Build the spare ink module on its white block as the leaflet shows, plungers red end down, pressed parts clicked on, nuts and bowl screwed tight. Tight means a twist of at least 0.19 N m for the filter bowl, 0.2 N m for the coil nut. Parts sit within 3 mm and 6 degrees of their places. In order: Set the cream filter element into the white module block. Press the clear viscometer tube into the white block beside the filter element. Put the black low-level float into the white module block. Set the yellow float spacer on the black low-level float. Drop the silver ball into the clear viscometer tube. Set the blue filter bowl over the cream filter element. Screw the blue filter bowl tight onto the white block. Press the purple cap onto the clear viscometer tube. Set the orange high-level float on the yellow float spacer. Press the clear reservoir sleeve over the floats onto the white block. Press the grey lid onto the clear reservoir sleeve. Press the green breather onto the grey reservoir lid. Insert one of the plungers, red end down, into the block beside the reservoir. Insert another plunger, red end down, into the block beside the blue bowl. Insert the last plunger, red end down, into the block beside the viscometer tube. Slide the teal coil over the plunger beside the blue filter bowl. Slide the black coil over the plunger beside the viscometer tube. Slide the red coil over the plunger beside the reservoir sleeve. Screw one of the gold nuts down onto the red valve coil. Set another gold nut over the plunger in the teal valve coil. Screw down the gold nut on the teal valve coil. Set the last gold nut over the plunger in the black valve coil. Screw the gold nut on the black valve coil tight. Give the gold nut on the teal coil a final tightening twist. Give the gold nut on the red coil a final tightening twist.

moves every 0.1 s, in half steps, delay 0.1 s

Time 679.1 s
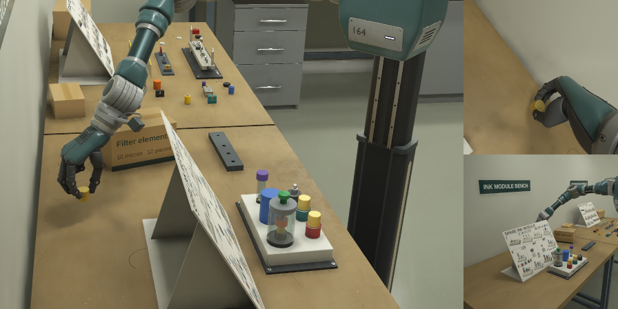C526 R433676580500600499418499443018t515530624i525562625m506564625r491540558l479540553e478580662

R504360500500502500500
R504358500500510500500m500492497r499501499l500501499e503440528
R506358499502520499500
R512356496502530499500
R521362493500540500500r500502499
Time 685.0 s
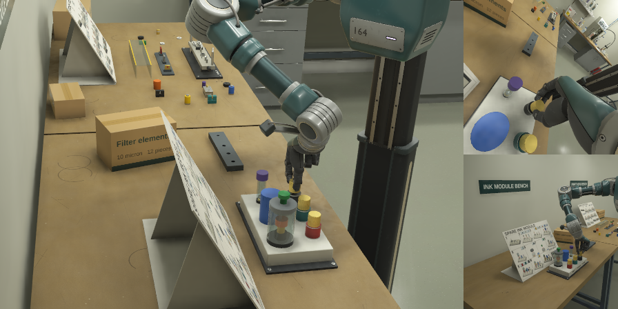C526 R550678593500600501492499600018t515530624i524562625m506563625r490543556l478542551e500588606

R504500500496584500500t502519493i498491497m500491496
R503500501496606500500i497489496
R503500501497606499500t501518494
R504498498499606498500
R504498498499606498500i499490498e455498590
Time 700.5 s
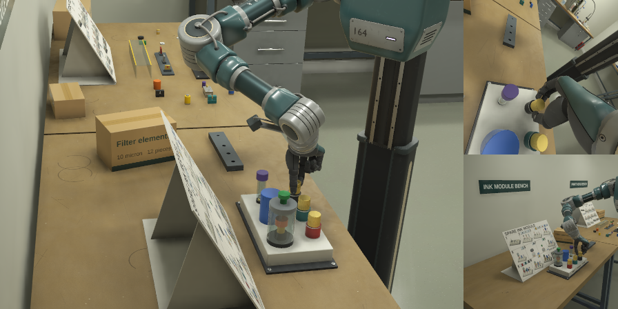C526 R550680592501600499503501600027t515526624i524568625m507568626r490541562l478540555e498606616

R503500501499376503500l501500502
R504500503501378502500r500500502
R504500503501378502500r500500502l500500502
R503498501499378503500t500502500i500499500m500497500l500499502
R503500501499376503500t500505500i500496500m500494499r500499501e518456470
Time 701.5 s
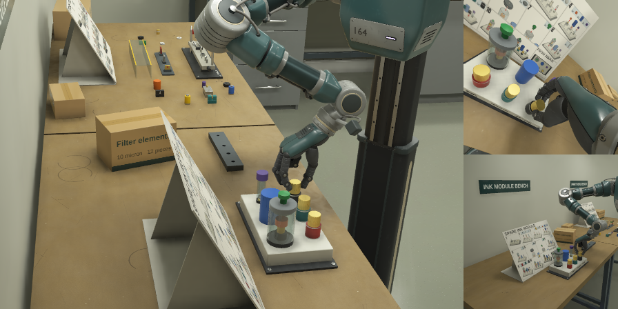C526 R550680593500600500402500481021t515529625i524564625m507566625r490540566l478539559e505592602

Rt501514496i499495498m499492498r500500497
Rt501514496i499494498m499492497r500500497l501501497
R503500501498522501500t501515496i499493498m499491497r500500497
R502500499500568500500t501511497i499495499m500492498r500500497l500500498
R502500499500608500500r500500497l500500498
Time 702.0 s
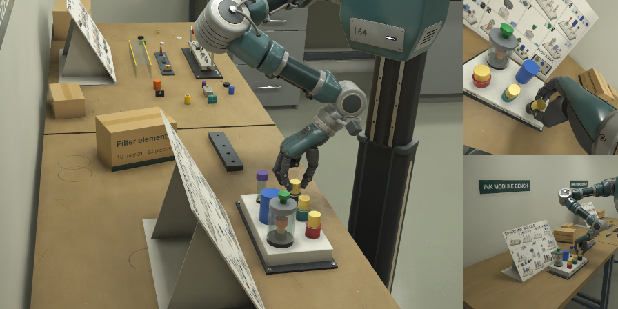C526 R550680593500600499401500485018t515531624i524564625m506565625r490540563l479540556e505593602

R502500499500622500500t501512496i499494498m500492497r500500497l500500498
R503500501499624498500t502514495i499493497m500491496r500500497l500501498e488528524
R501500502499622498500t502516495i499492498m500490496l500501498e482494517
R503500501499622498500t502517494m500490496r500501498l500501498e474488523
R503498501499624498500l500501498
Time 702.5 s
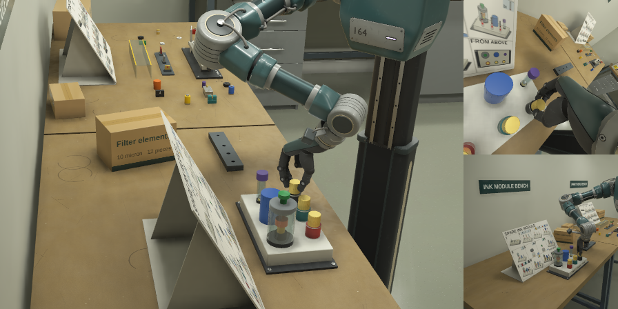C526 R550680593500600499436501577018t515531624i524563625m506564625r490540559l479541553e503602608

R503500501499624498500i498492497r500501498
R503500501499622498500t500514495m500491496r499501499
R503500501499622498500t500513496i498493498m500492497r499501499
R503500501499622498500t500511497i499495499m500493498r499501499
R503498501499622498500r500502499
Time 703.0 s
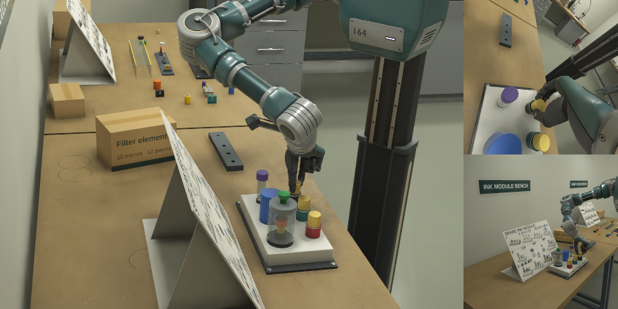C526 R550680593500600499540501592018t516531624i524564625m506564625r490541557l478542551e492605624

R503500501499622498500
R503500501500624500500
R503500501498624501500
R503500501497620499500t500507498i499497499m500496498
R503500501497612499500t500501500i500499500m500499500e496504604
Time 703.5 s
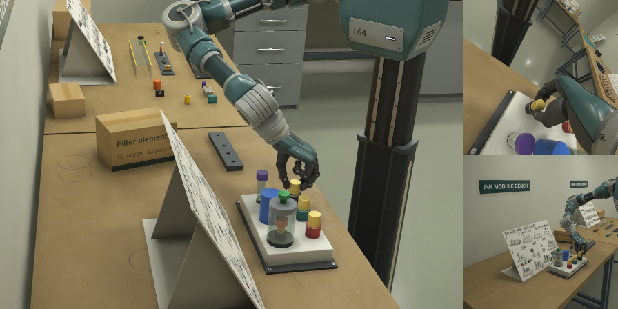C526 R550680593499600500600501495018t515531624i524563625m507564625r490543556l478542551e483607658

R504500498499592498500t500499500i500501500m500501500e512526591
R504500498499524498500t500498500i500502500m500501500
R502500499500450500500t501498500i500502500m500502500
R501500497501404502500i500502500m500502500
R504500498501386502500
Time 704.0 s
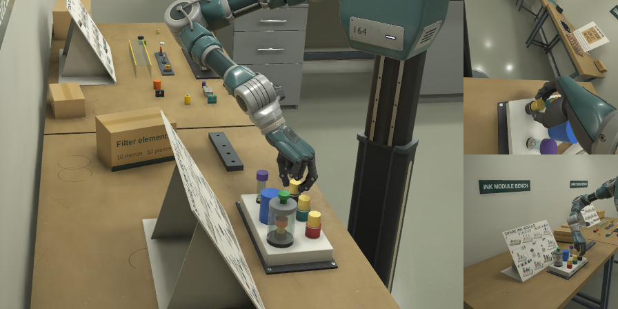C526 R550680593500600499593500464023t515528624i524566625m507567626r490543556l478542551e484610665

R504500500501378502500t500499500
R505498502503376501500
R504498500503376501500r500499501l500499501
R504498500501376502500r500499502l500499502
R504498500501374502500t499499500r500498506l500499503
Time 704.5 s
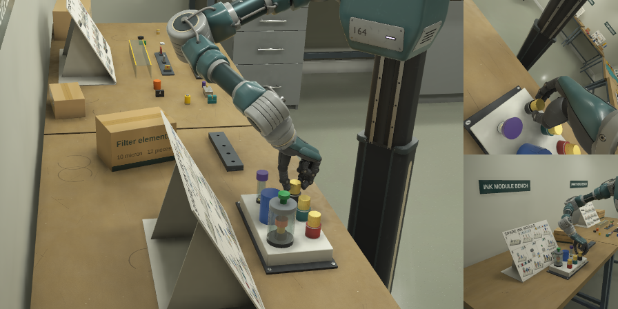C526 R550680593500600499577500563025t516527624i524567625m507568626r490543556l478541551e489611638

R503498501502374504500i500501500
R503500501502376504500l501498503e543474410
R504500500500376504500r500500503l501498503e541452410
R503498501500376504500l501499503
R503498501501376502500r500500502
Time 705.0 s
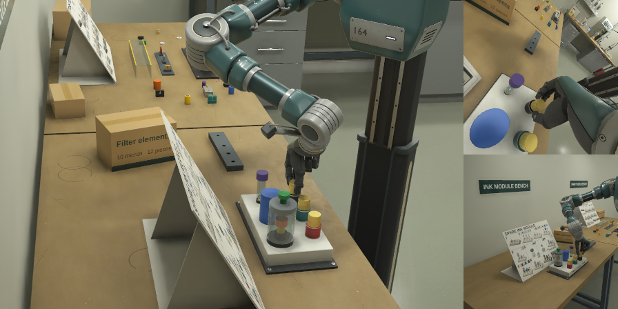C526 R550680592501600499478501598027t515526624i524568625m507568626r490541562l479539556e499605614

R503500501501376502500r500500502l500500502e532460449
R503500501501376502500e524462460
R504498500499378503500t500504500i500495500m500494500r500499502l500500502
R505498502501378502500e507464483
R504498503501404502500t500504500i500495500m500499499e494482501
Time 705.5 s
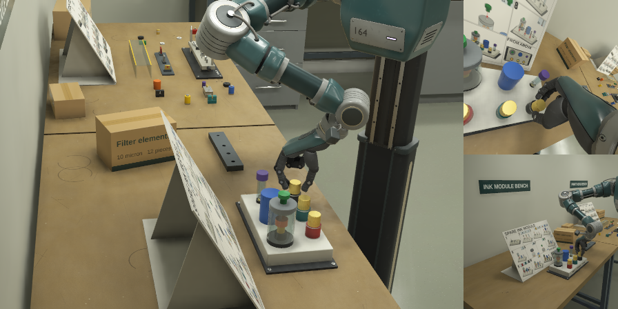C526 R550680593500600499401500514023t515528624i524566625m507566626r490540566l479539559e506592601

R504500503501450502500t500499500m500498499
R504500500t500506499i499496499m500494498r500501499l500500499
Rt501514496i499493498m499491497r500500497l501500497
hold
R504500498497528499500t501515495i499492497m500491496r500500497l501501497
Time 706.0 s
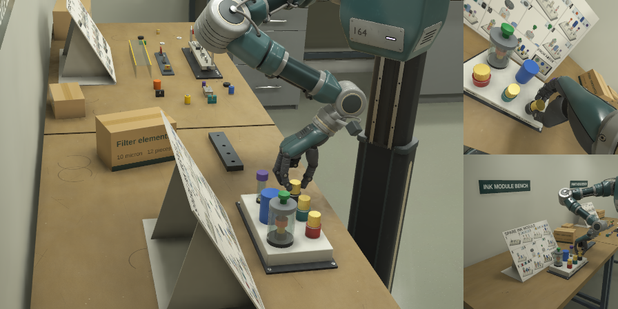C526 R550680593500600500402500480019t515530624i524564626m506564626r490540565l479539558e506592601

R504500498497574499500t501516495i498491497m500490496r500500497l501501497
R504500498499610498500t502517494i498491497r500500497
R502500499502624499500t504517494r500500497l500500498
R502500499501626497500r500500497l500500498e485528528
R503500501499626498500l500500498e481496519
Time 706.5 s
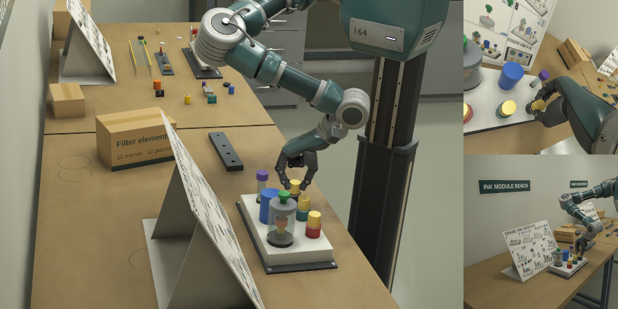C526 R550680593500600499410500544017t514531624i524563625m506564625r490540561l479540554e504602606

R502498499499624498500r500501498l500501498e474494527
R502498499499624498500
R503500501499624498500
R503500501499624498500r499501499l500501499
R503500501499624498500t501514496i499492497m500492497
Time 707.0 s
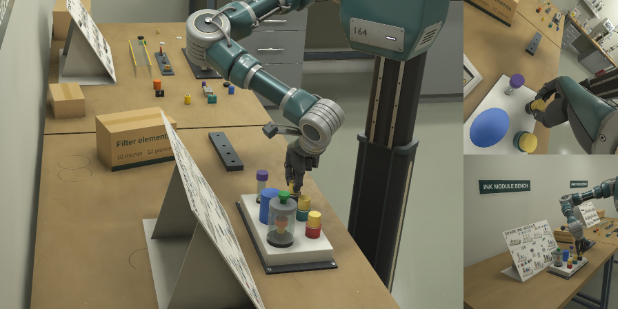C526 R550680593500600499510501600018t516531623i524563625m506564625r491541558l479541552e495605620

R503500501499624498500t501511497i499493498m500493498r499501499
R503500501499624498500r500501499
R501500502499622498500
R501500502500622500500m500494498r500501499
R503500501500624500500t501513496r500501499
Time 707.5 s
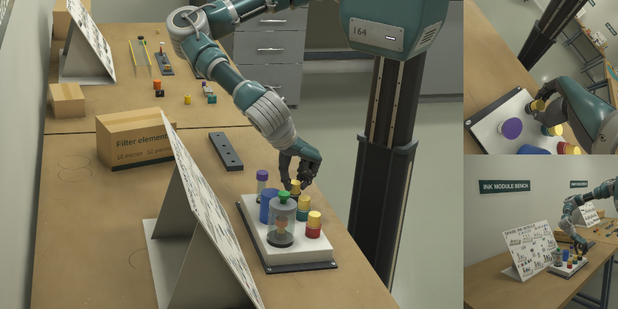C526 R550680593500600500593500536018t515530624i524563625m506564626r490542556l478541551e485608648

R503500501498620501500t501507498i499497499m500496499
R503500501497610499500t501500500i500500499m499500500r500499500
R503500501497586499500t500499500i500501500m500501500e510522587
R503500501499516498500t500498500i500502500m500501500
R503500501500446500500t500498500i500502500m500502499
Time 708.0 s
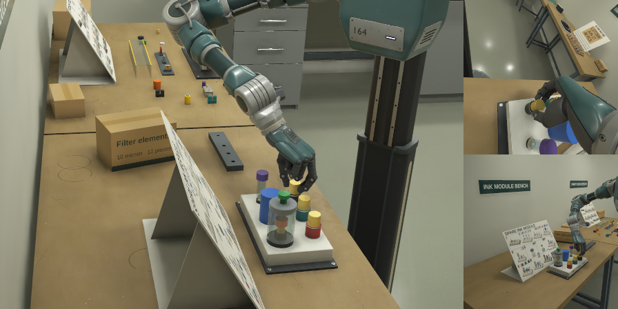C526 R550680593500600500588500452021t515529624i524564625m506565626r490542556l478541551e484609667

R502500495501402502500t500498500i500502500m500502499
R504500498501384502500
R504498500501376502500
R504498500501376502500
R504498500501376502500r500499502l500499501
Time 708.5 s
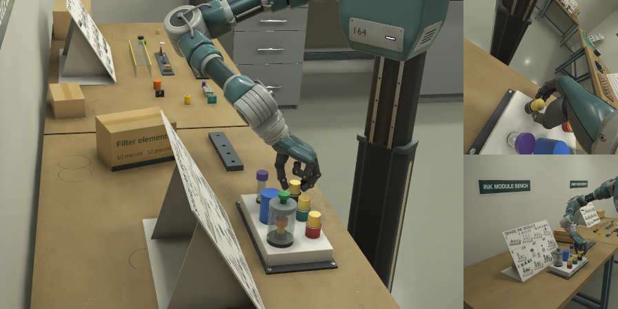C526 R550680593500600499596500527025t515527624i524567625m506568625r490542556l478541551e486611649

R504500500501376502500r500499504l501498502
R503500501501374502500t500499500i500501500l501498503
R503500501502374504500r500498503l500499504
R504498500502376504500i499501500r500500502e543472410
R504498500500376504500r500500502l500500502e541452410
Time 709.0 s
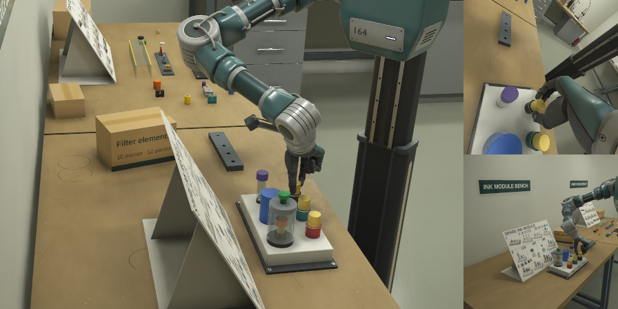C526 R550680593501600499520501598026t515526624i524568625m506568625r490540560l479539554e495609623

R503500501499376503500r500500502l501500502
R503500501501376502500r500500502
R503500501501376502500r500500502l500500502e530458450
R504498500499378503500t500499500i500501500r500501503l500500503e525464462
R504498500499378503500t500505500i500495500m500495500
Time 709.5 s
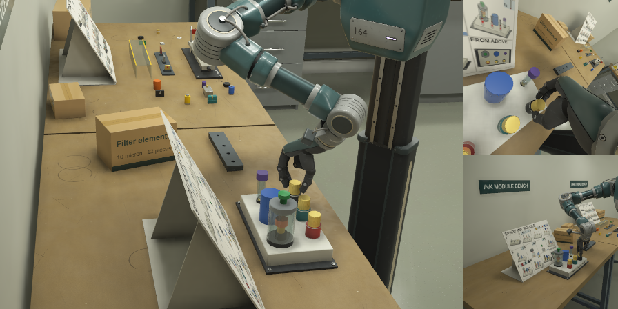C526 R550680592501600499415501552027t515526624i523568625m506568625r490540564l479539558e505597603

R504500503501378502500t500509500i500490500r500500502e506468486
R504500503501408502500t500501500i500501500m500499499e492484502
R505498502501456502500t501505498i500501499m500498498r500500498l500500498
R504500500t501512496i499497498m500495497r500500497
Rt502516495i499493498m500492497l501500497
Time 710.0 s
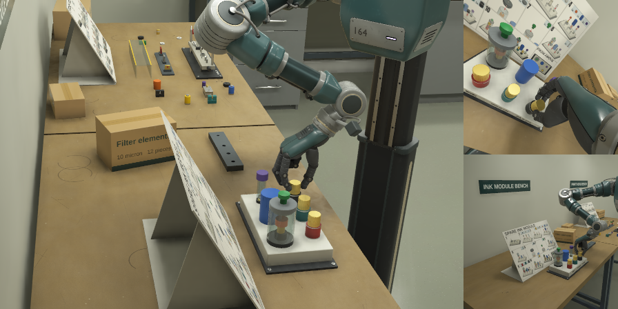C526 R550680593500600500402500481021t515530623i524566625m506566625r490540565l479539559e505593602

Rt501508498i499497500m500495499r500500497l501501497
R502500499499530498500t502514495i499494498m499492497r500500497
R501500497499576498500t502519493i499491497m499490496r500500497l500500498
R501500497500612500500t503523491i499490496m499488495r500500497l500500498
R502500499500622500500t503525490i499489497m500487495l500500498e491542525
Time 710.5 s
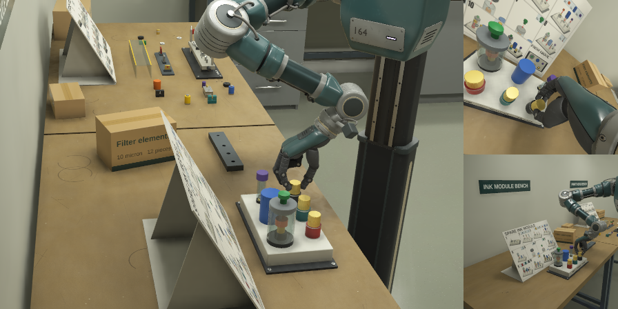C526 R550680593500600499400501504018t515532623i523564624m506565624r490540561l479540555e505597604

R500500500500624500500t504526489i498489496m500487494r500501497l500501498e487522523
R501500502499624498500t504528489i498486496m500484494l500501498e480500522
R501500502499624498500e471498531
R501498502499622498500r499501499l500501499
R503500501499622498500
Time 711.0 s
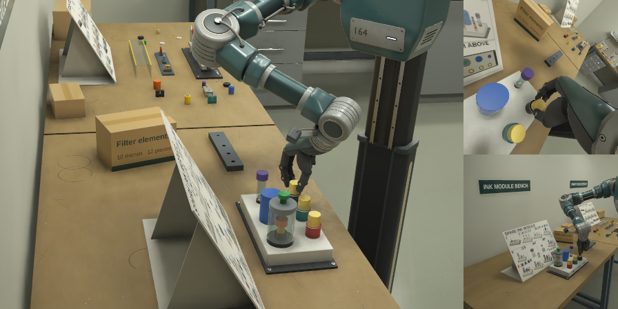C526 R550680592500600499468500595017t515532623i524563625m506564625r491541557l479541552e499603613

R503500501499622498500
R503500501499622498500t504529488i497486495m499484493r500501499e457526593
R503500501499622498500
R503500501500606500500
R503500501500584500500
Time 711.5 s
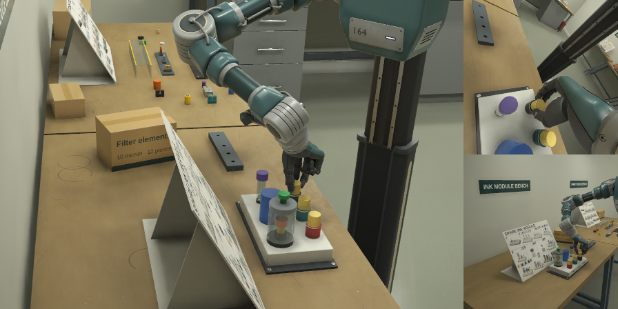C526 R550680593500600500569500572017t515532623i524564625m506564625r490542556l478542551e489608635

R503500501500568500500
R503500501498562501500
R504500500498560501500
R504500500497562499500
R503500501499562498500
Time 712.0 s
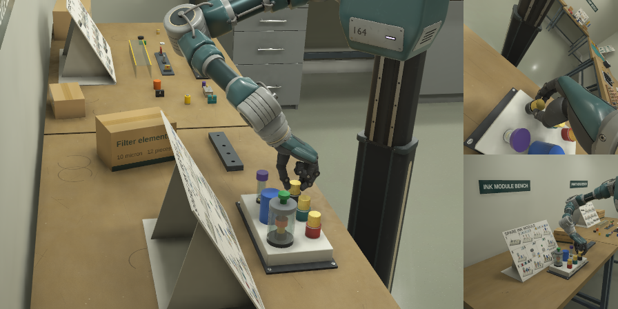C526 R550680593500600500598500520017t516532624i524563625m506563625r490542556l478542551e485609651

R503500501500562500500
R504500500500562500500
R504500500500562500500
R504500500500562500500t501529487r500501499l500500499
R504500500500562500500
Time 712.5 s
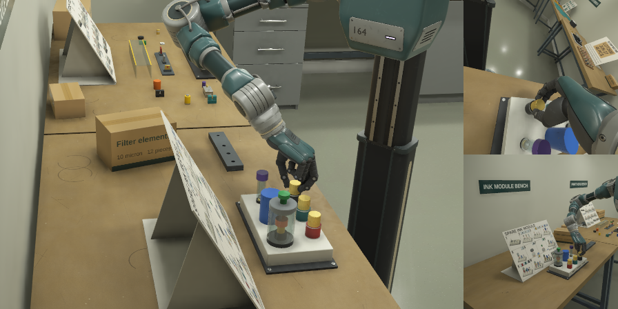C526 R550680593500600500594500465017t516532624i523563625m506563625r490542556l478542551e484608665

R504500500498548501500
hold
R504500498500506500500
hold
R503500501
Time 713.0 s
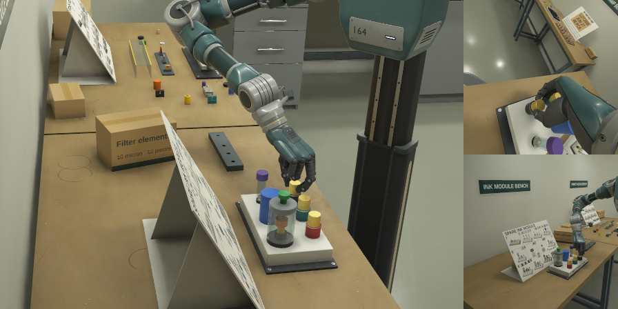C526 R550680593500600500581500441017t515531623i523563624m506563625r490543555l478542551e484609670

hold
hold
hold
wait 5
R502500499500492500500t502520493i499491497m500490496
R502500499500480500500t500505499i500498499m500497499
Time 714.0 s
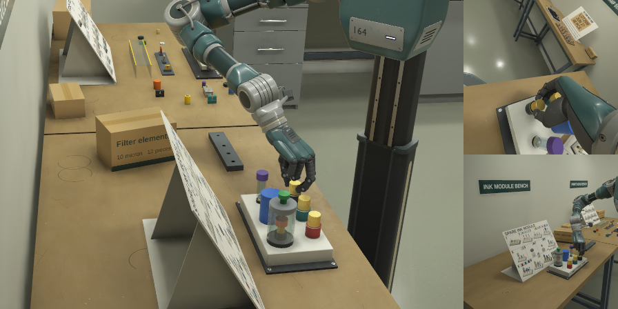C526 R550680593500600500582499443017t515531623i524563625m506563625r490543555l478542551e484609669

R503500496501450502500t500499500i500501500m500501500
R504500498501422502500t499499500i500501500m500501500
R503500496501400502500t499498500i500502500m500502500
R502500499500388500500t499498500i500502500m500503500
R503500501500380500500
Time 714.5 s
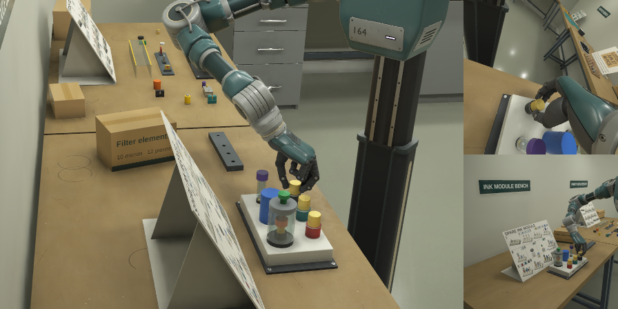C526 R550680593500600499600500509023t515528624i524567625m506566625r490543555l478542551e485609653

R504498500501378502500m500501500
R504498500501378502500t500498500r500499502l500499501
R504500500501378502500r500498506l501498505
R503500501501378502500r500498504l501499504e540482397
R503500501500378504500m501501500r500499507l501499506
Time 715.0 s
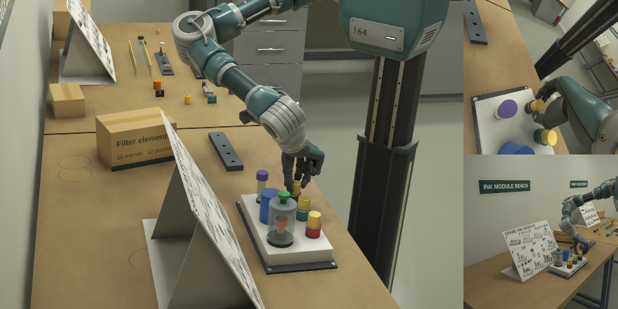C526 R550680593501600499549500587026t514526624i524567625m506567625r490541559l478540553e491609631

R502500499500378504500i500501500
R504500500501378502500i500501501r500499505l500499504e545464418
R504498500501378502500r500500502l500500502e542448421
R504498500499378503500
R503500501499378503500e532474458
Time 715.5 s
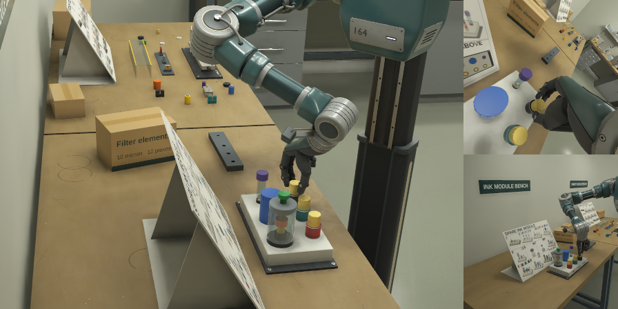C526 R550680592500600499437501577027t514526624i524568626m507568625r490540566l478539559e503598606

R503500501501380502500
R504500503501380502500t501504501i500494500m500495501r500500501
R503500501501380502500t501509501m500490501e506468486
R505498502501406502500t500504500i500493499m500495500e490494507
R505498502500452500500i500498500
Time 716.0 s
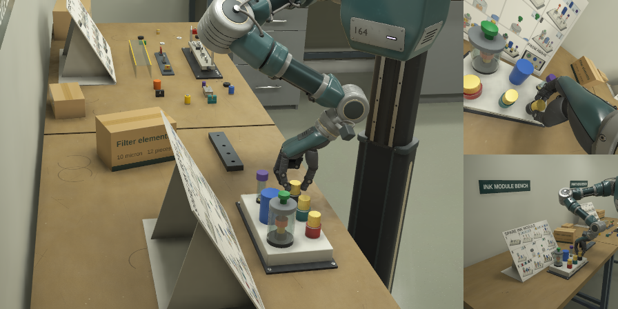C526 R550680593500600500400500492020t515529625i524564626m507564627r490541566l479539559e507592600

R504500500t501513496i499492498m499493496r500500498l500500499
Rt502525491i497486495m499487494r500500497l501500497
Rt502526490
Rt502524491r500500497
R503498501498504501500t503528488i497484494m500485493r500500497l500500498
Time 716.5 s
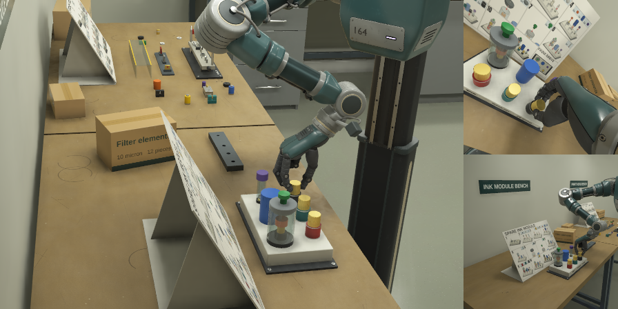C526 R550680593500600500402500481017t515531624i524563626m506564626r490540564l479539557e506592602

R502498499498526501500t502522492i498487496m500488495l500500498
R502498499500550500500r500500497l500501498
R502498499500564500500l501501498
R502498499500566500500t504522492r500500497l500501498
R503498501500566500500
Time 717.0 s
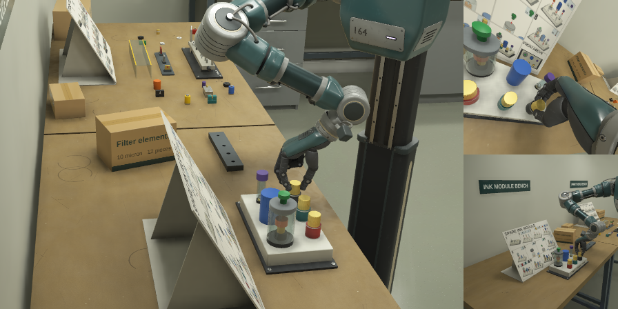C526 R550680593500600499401500516017t514531624i524562626m506564626r491540560l479540554e505597603

R503498501500564500500r499501498l500501498
R503498501499564498500
R502500499499564498500e491502509
R503498501500564500500r500501499l500501499
R504498500500564500500e491490505
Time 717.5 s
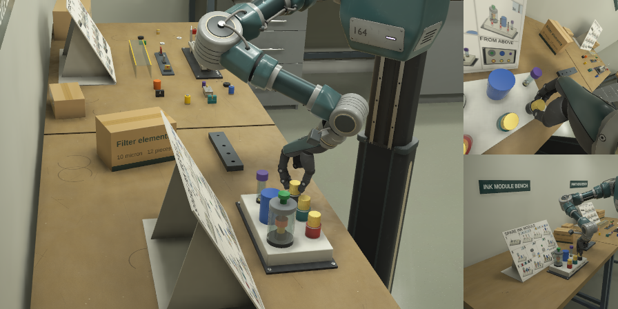C526 R550680593500600499430500571017t514531624i524562626m506564626r490541557l478542551e503603607

R503500501499566498500e487486509
R503498501499562498500t505525490i497486494m499486493r500501499
R504498500499548498500t507528488i497485494m499484492
R503500501500490500500t509530488i497485494m499482492
hold
